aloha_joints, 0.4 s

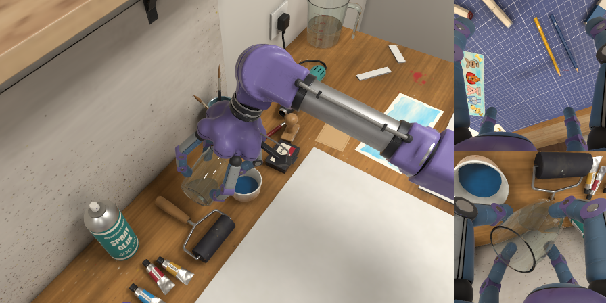R joints 39 22 59 65 -99 -13, 768 -414 869, 35 25 -90, 76 48 43, 79, tips 0 -49 177, 50 0 178, 0 49 178, -48 0 177. L joints 49 0 55 48 -131 138, 736 258 892, 0 0 -100, 0 -100 0, 195, tips 0 110 179, 110 0 179, 0 -110 179, -110 0 179. Camera 528 -40 1508, 28 -54 -79, -93 -37 -8
[0.851, 0.000, 0.962, 0.831, -2.283, 2.401, 1.00, 0.000, 0.110, 0.179, 0.110, 0.000, 0.179, 0.000, -0.110, 0.179, -0.110, 0.000, 0.179, 0.685, 0.377, 1.038, 1.142, -1.727, -0.219, 0.40, 0.000, -0.049, 0.177, 0.050, 0.000, 0.178, 0.000, 0.049, 0.178, -0.048, 0.000, 0.177]

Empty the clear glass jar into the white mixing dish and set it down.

[0.851, 0.000, 0.963, 0.831, -2.284, 2.401, 1.00, 0.000, 0.110, 0.179, 0.110, 0.000, 0.179, 0.000, -0.110, 0.179, -0.110, 0.000, 0.179, 0.626, 0.396, 1.088, 1.211, -1.689, 0.020, 0.33, 0.000, -0.031, 0.171, 0.020, 0.003, 0.167, 0.003, 0.021, 0.167, -0.022, -0.003, 0.168]
